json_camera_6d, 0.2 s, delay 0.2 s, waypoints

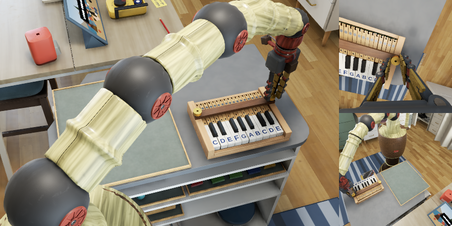R 337 -66 1324, -2 66 75, 82 -42 39, 26. Base. Camera 1754, 1 -66 -75
{"arm": {"position": [0.337, -0.066, 1.324], "rotation": [-0.568, -0.624, 0.536, 0.823, -0.417, 0.386], "gripper": 0.026}, "base": [0.000, 0.000, 0.000]}

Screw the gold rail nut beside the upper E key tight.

{"arm": {"position": [0.338, -0.066, 1.323], "rotation": [-0.570, -0.621, 0.538, 0.822, -0.418, 0.388], "gripper": 0.040}, "base": [0.000, 0.000, 0.000]}
